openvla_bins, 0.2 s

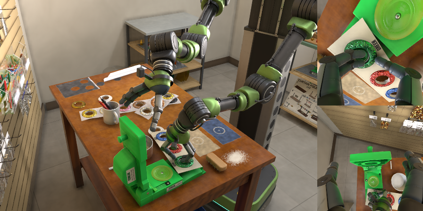R -63 27 893, -54 84 9, -57 -44 70, 126, tips 0 -84 141, 12 82 142, -12 83 142. L 77 211 1146, 5 89 45, -94 -10 32, 20, tips 0 19 130, 12 -18 131, -12 -18 131. Base. Camera 827, 1 -85 -53

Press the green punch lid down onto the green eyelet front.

128 128 128 128 128 128 255 128 128 128 128 128 128 128 128 128 129 119 123 128 127 127 44 128 130 128 128 126 128 128 127 128 128 128 128
